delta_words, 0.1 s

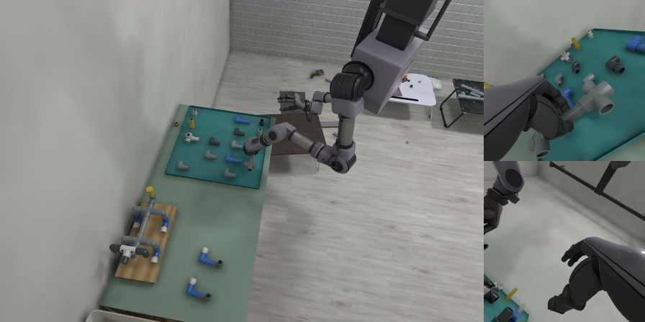R 258 1291 1294, -97 23 -1, -23 -96 -15, 73, tips 15 3 125, 25 91 126, 5 91 126, -11 40 66, -27 38 59. L 93 1328 985, 0 100 0, 98 0 -18, 15, tips 15 -31 124, 22 -61 125, 5 -60 126, -12 -42 57, -28 -39 51. Base. Camera 1428, 2 82 57, 100 -3 0

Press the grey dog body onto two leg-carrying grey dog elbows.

R right 0 close 1t500500500i500500500m500500500r500500500l500500500 L right 0 close 14t502477491i499511496m500512495r500500500l500500500 B500501501
